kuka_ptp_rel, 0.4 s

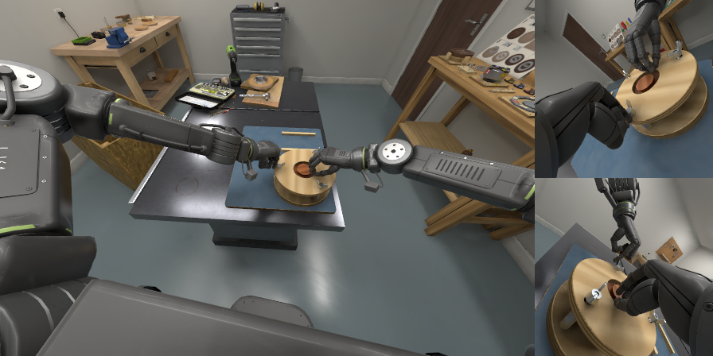R joints 90 51 -106 104 139 -24 -61, 505 -65 102, 11 40 -91, 24 88 41, 4, tips 13 32 104, 17 48 105, 3 49 105, -11 49 103, -23 51 92. L joints 111 43 -127 121 34 -28 75, 505 65 106, 19 -17 -97, -72 64 -26, 0, tips 17 -37 67, 15 -38 103, 5 -37 62, -8 -34 56, -19 -33 50. Torso joints 721. Base. Camera 126 14 516, 62 12 -78, 18 -98 0

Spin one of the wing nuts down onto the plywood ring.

R: PTP_REL {A1 -0.09, A2 -0.01, A3 0.07, A4 -0.10, A5 0.05, A6 -0.06, A7 -0.09}
R: GRIP(25.9)
L: PTP_REL {A1 0.21, A2 -2.54, A3 -0.72, A4 -4.64, A5 2.48, A6 2.98, A7 -1.37}
L: SET_index({index_x 0.2, index_y 2.2, index_z -0.7})
